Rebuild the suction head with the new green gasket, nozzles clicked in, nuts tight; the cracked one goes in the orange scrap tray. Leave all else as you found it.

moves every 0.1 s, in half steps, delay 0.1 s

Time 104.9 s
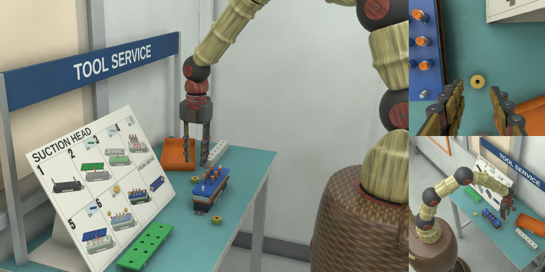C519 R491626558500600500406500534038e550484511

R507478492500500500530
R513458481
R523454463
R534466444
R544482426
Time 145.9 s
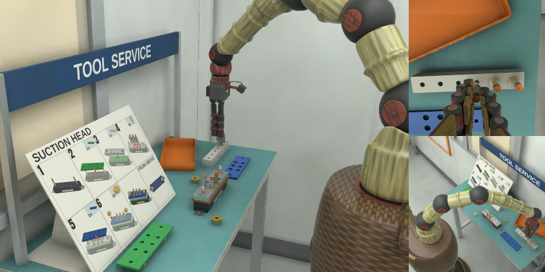C519 R512624616500600500534500594008e560500541

R501506496
R501506496
R501506498
R501506496
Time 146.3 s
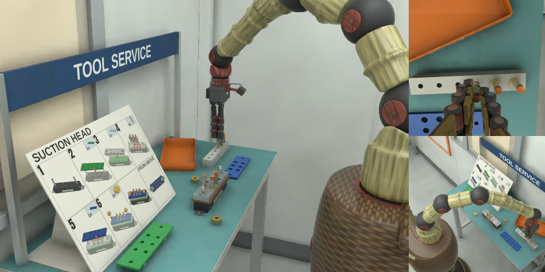C519 R512626616500600500534500594008e559501541

R501506496
R501506496
R501506498
R501506498
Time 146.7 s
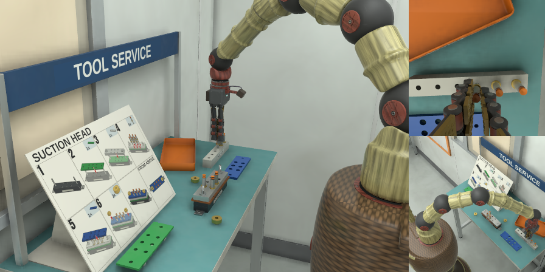C519 R512628616500600500534500594008e559502542

R501508496
R501508496
R501506496
R501506498
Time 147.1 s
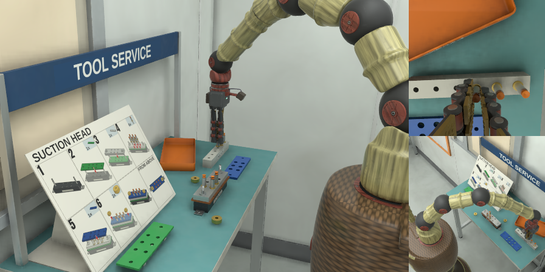C519 R512631616500600500534500594008e559503542

hold
hold
hold
hold
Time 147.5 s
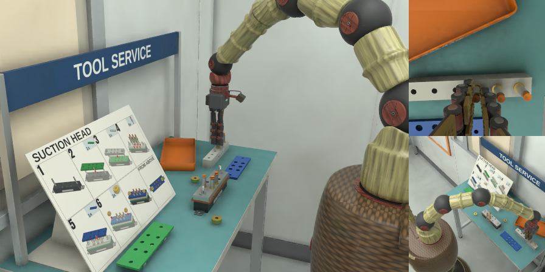C519 R511632617500600500534500594008e558504543

R501496496
hold
R501496496
R504494495
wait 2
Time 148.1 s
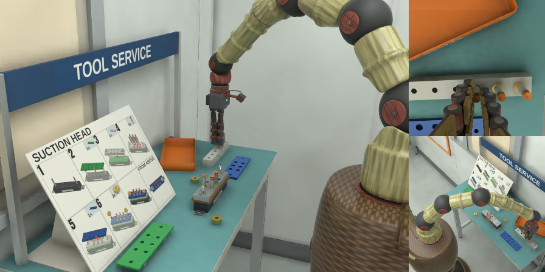C519 R512632616500600500534500594008e559504542

hold
R501498496500500500512
hold
hold
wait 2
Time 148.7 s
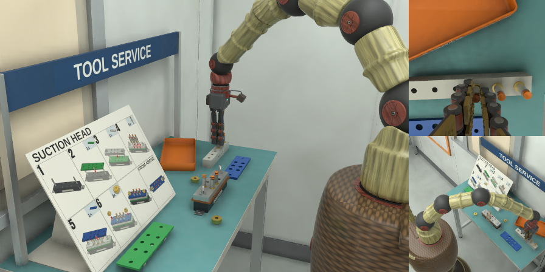C519 R512632616500600500534500594008e559503542

hold
hold
hold
R501492498
R501472498
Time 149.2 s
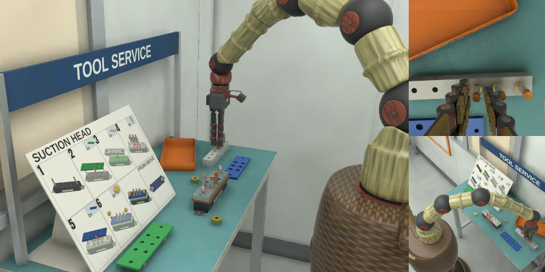C519 R512632616500600500534500594021e559503542

R499450496
R499440472
R498448444
R495462408
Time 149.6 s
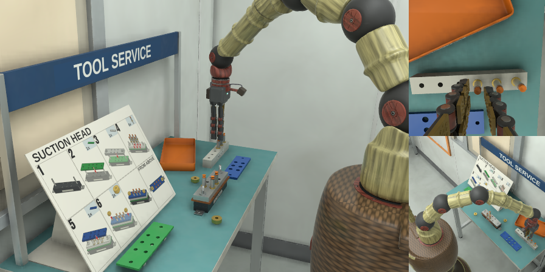C519 R512625615500600500534500594021e560498539

R492476379
R491486364
R492488362
R494490363
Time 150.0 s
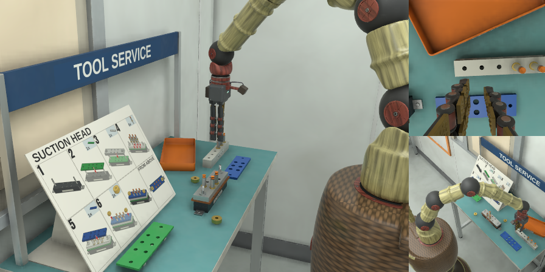C519 R510619592500600501534499594021e561486525

R494490363
R494490363
R492488362
R492490362
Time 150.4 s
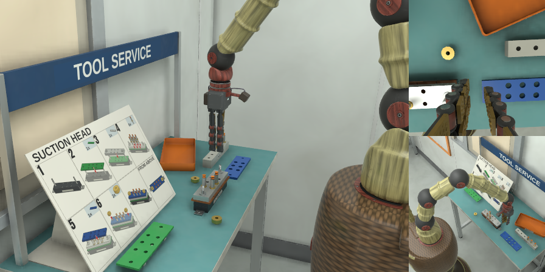C519 R509618564500600501534499594021e563476510

R492492367
R495506391
R495524420
R498536457
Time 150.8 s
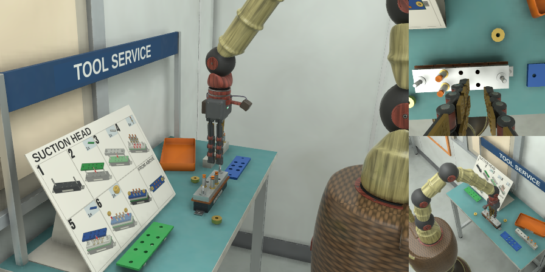C519 R507617537500600501534499594021e564470496

R501536485
R502530501
R503522503
R502512501
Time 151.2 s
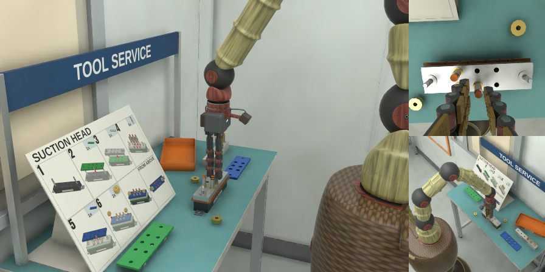C519 R507625532500600500534500594021e561473496

R503502499
hold
hold
hold
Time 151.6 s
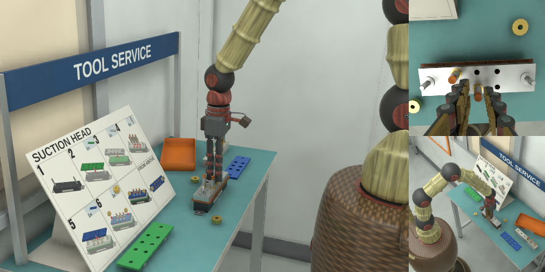C519 R507627532500600500534500594021e560474497

hold
R501498503
hold
R503496503
hold
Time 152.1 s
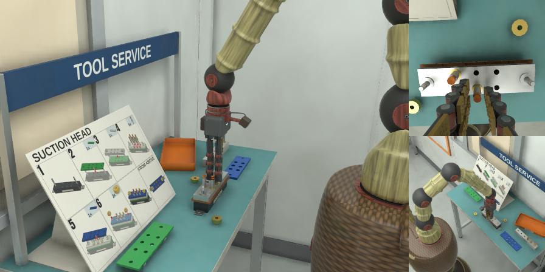C519 R507627532500600500534500594021e560475497

R502496501
hold
R502498501500500500479
hold
R503498499
hold
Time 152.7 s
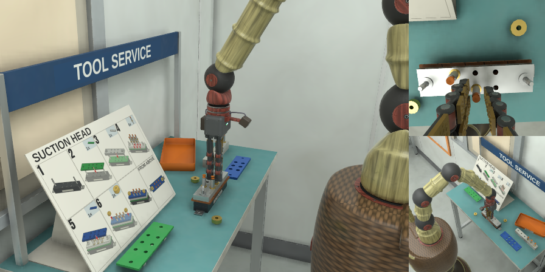C519 R507627532500600500534500594021e560475497

hold
hold
hold
hold
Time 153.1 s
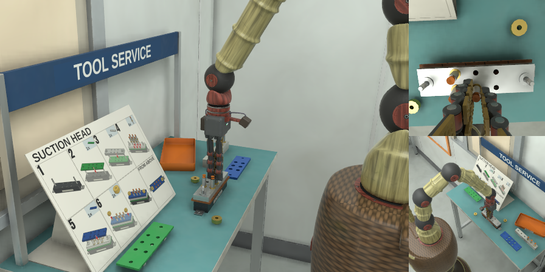C519 R507627532500600500534500594010e560475497

hold
hold
R502490501
R502474501
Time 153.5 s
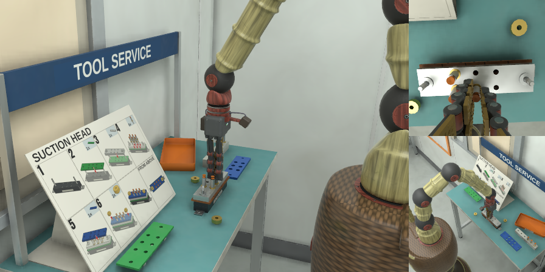C519 R507627532500600500534500594009e560475497

R502458501
R502444501
R502442511
R503446535
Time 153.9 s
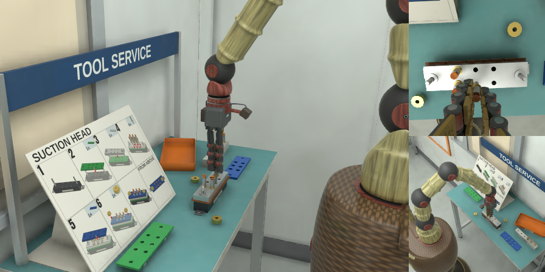C519 R507619533500600500534500594008e563471495

R503456566
R503468602
R506486625
R506500633
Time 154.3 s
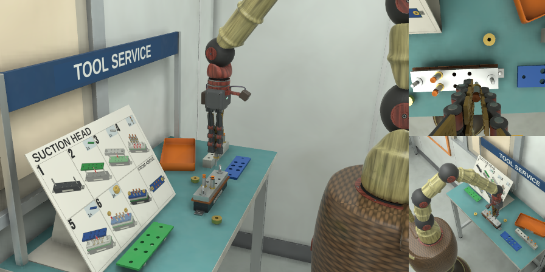C519 R507611548500600499534501594008e566470498

R506510631
R508518627
R508524627
R506526627
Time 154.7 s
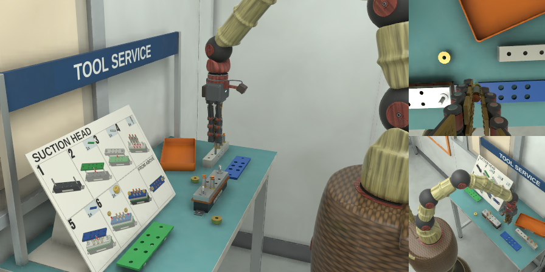C519 R508614575500600498534501594008e563477514

R505524624
R505524618
R505524599
R503524566
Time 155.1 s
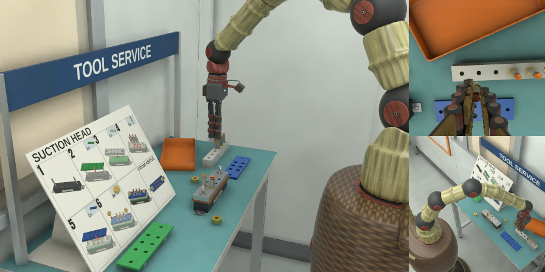C519 R509620601500600499535501594008e560490530

R503518535
R500506513
R500498500
hold
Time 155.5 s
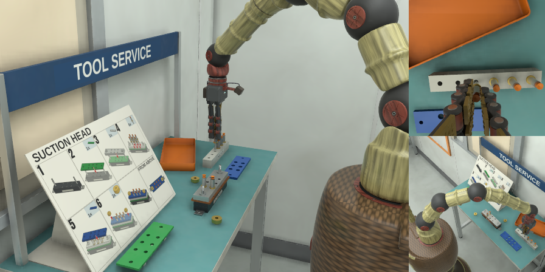C519 R509624609500600500534500594008e559496536

hold
hold
hold
R499496496
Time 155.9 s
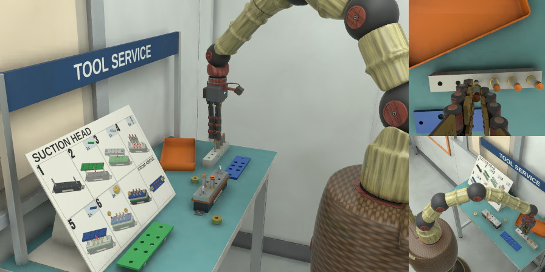C519 R509624609500600500534500594008e559496536

hold
hold
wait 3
R501498496
R501502496
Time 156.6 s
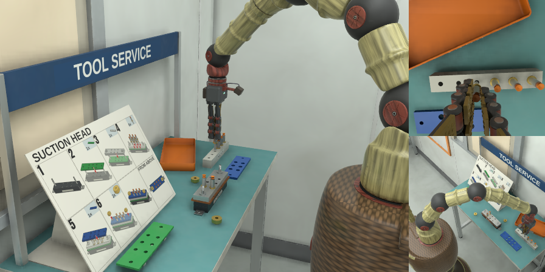C519 R509624608500600500534500594008e559496536

R501506496
R501506496
R501506498
R501506498
